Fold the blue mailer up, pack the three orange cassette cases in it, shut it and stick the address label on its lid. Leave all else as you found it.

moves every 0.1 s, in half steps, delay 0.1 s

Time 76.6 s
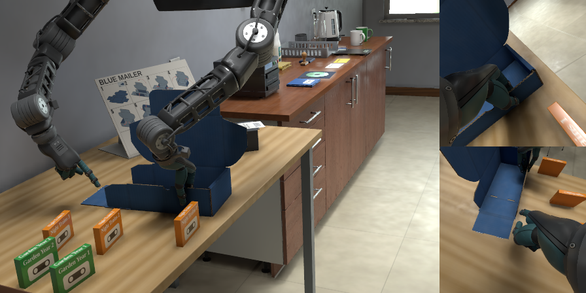C518 R385639626478584550580545460000t526584587i527643597m505540564r490538559e372557692 L467653601494600493455491411000t516462624i521450626m508451625r487453621e519558624

Re534534508
Re536532508
R500500500500498502500e539532505
Re541530503
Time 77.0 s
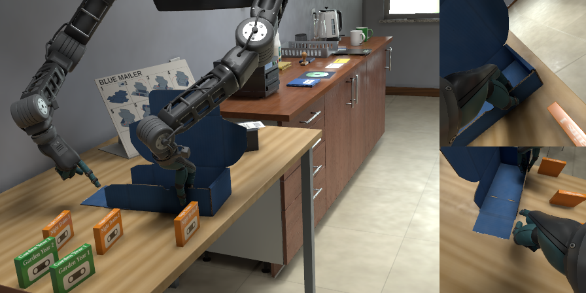C518 R385639626478584550580545460000t526584587i527643597m505540564r490538559e379564694 L467653600495600493455491411000t516462624i521450626m508451624r487454621e519557623

Re543528501 Li497524487m497511494
Re533520501
hold
hold
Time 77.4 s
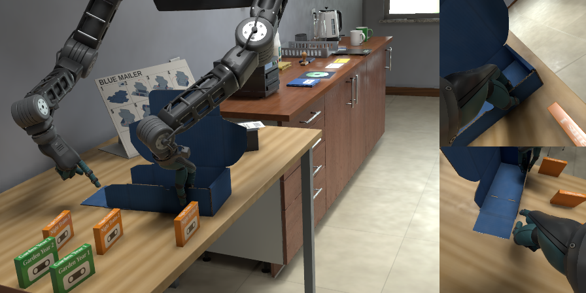C518 R385640627478583550580545461000t526584587i527643597m505540564r490538559e387570695 L467653601494600493455491411000t516462624i522450626m508451625r487454621e519557623

hold
R501514496 L500504500496500501500
R501528496500502500500 L498506500
R503534495 L500508500496500501500e506496497
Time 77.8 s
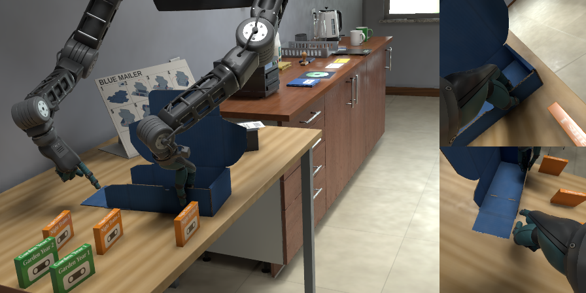C518 R385641626477583550580545461000t526584587i527643597m505540564r490538559e388570694 L467653601494599491455490411000t516462624i522450626m508451625r487454621e520558623

R505532493 L500510500494500503500m497512493r502506497e507498491
R531530482500500502500 L500510500
R553524477501500506500
R549512500501498508500 Lm499509495
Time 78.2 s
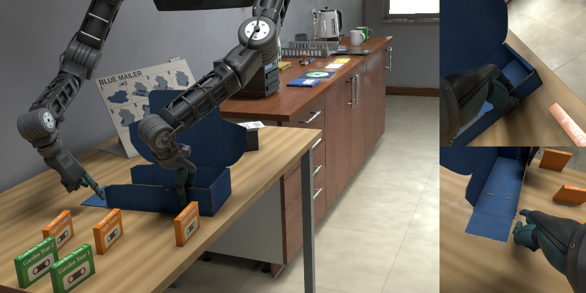C518 R390648623477583551579546460000t526584587i527643597m505540564r490538559e391571690 L467654601493599489455487412000t516462624i522450626m505451624r487454621e521557621

R532502531501498506500
R528498554495502505500 Lt504460477m501507496
R538496556487504506500 Lm503505498
R549498550483504507500i502500499
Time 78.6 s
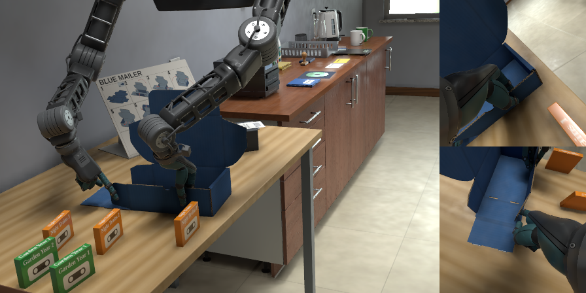C518 R397649630473583549576549459000t526584587i525643597m505540564r490538559e393574697 L467654600493599489455487412000t516462624i522449626m503451624r487454621e521557621

R557500539481504507500i504500499 Lm501508496
R563498522481502507500i506500498
R566498507481502509500i507501497
R562500485483504507500i506503497
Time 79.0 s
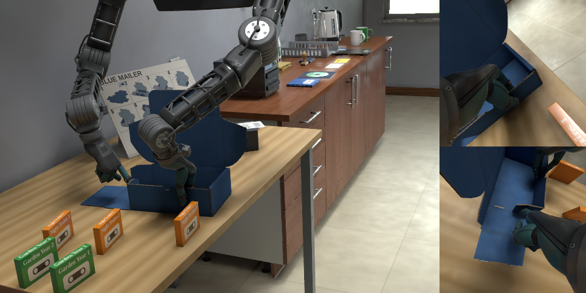C518 R410649636469587538572548449000t526584587i528642597m505540564r490538559e395576713 L467654600493599489455487412000t516462624i522449626m503451624r487454621e521557621

R555502468485504505500i502499502
R538502449489502504500i496496506
R521502444i491496505
R506502462498500500500i487497503
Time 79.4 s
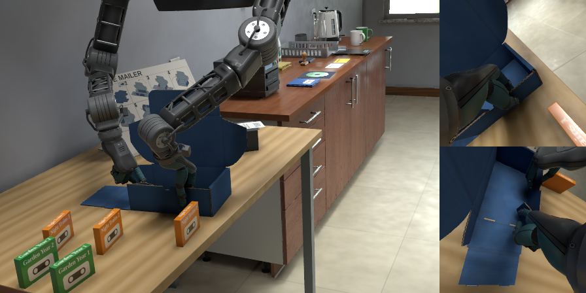C518 R420649628466589530569545443000t526584587i530640600m505540564r490538559e401579712 L467654600493599489455487412000t516462624i522449626m503451624r487454621e521557621

R498500490i488501498
R491496528502500500500i491504494 Lt502460478
R481490552508500497500i497507492
R464488563511502494500i506507492e479492544
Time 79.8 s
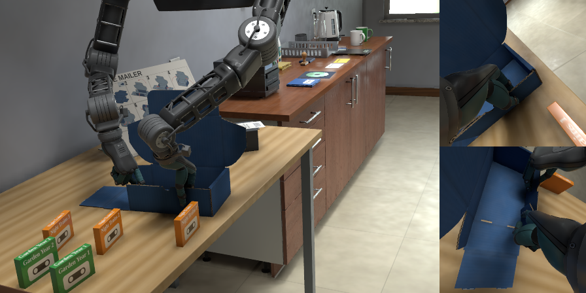C518 R420649628466589531569546444000t526584587i518641598m505540564r490538559e401579710 L467654600493599489455487412000t516462624i522449626m503451624r487454621e521557621

R453488557512504490500i513505495
R440490551514506485500i513501499
R434492544513508483500i505498503
R458496527510506488500i498496504
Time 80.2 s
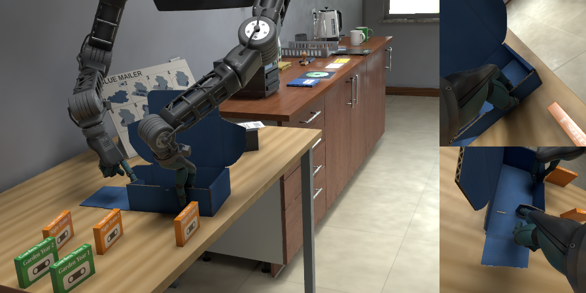C518 R409646640475588540572544446000t526584587i531647593m505540564r490538559e396576718 L467654600493599489455487412000t516462624i522449626m503451624r487454621e521557621

R486498511i496497503
hold
hold
hold
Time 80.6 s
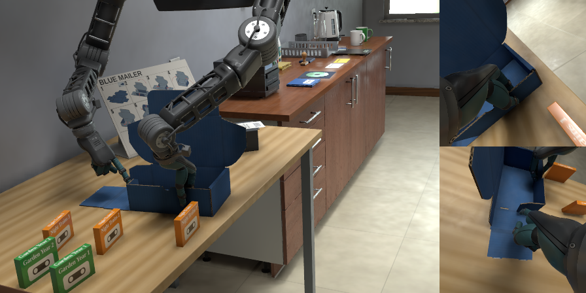C518 R405646642479588543572543446000t526584587i527643597m505540564r490538559e393575720 L467654600493599489455487412000t516462624i522449626m503451624r487454621e521557621

hold
R500502502
hold
hold
R500500502 Lt501460477i496526487m501507497
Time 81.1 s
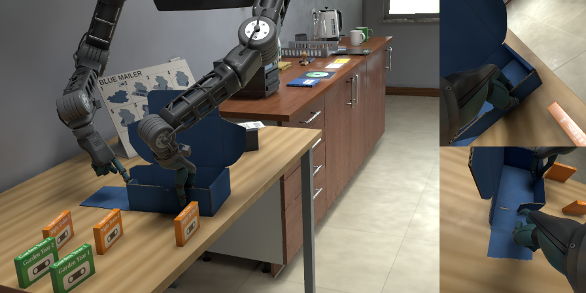C518 R406646642479588543572543446000t526584587i527643597m505540564r490538559e393575720 L467654600493599489455487412000t516462624i522449626m503451624r487454621e521557621

hold
hold
R485510543492504491500
R472520586484510480500
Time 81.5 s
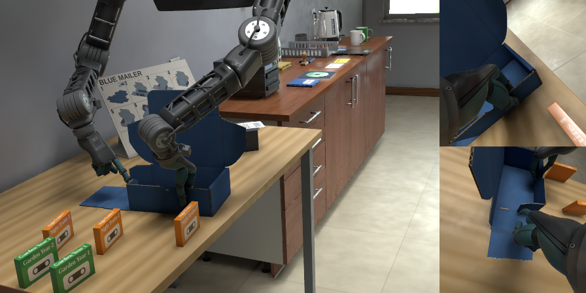C518 R406646643480589542572542445000t526584587i527643596m505540564r490538559e393575720 L467653600493599489455487411000t515462624i522449626m503451625r487454621e521557621

R464526608482512477500e496468616
R471526600482512477500e508466606
R490524593483514483500
R509522588486516490500
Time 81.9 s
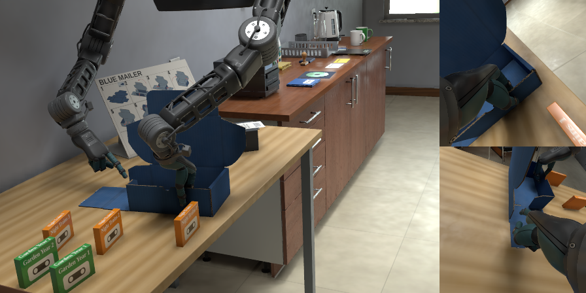C518 R400652664499595531572522434000t526584587i527643596m505540564r490538559e392569742 L467654600493599489455487411000t515462624i521450626m503451625r487454621e522557621

R526520579487516496500
R536518567490516500500
R552516532494510501500
R562512493500502500500
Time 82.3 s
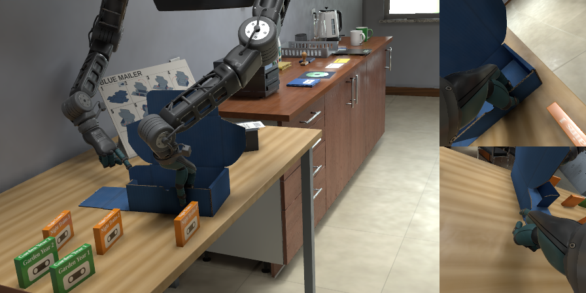C518 R406656679504597522564514425000t526584587i527643596m505540564r490538559e400562760 L467654600493599489455487411000t515462624i521450626m503451625r487454621e521557621

R541506467508498497500e515530471
R511500458513494496500
R489494449518488497500
R482490442522482498500
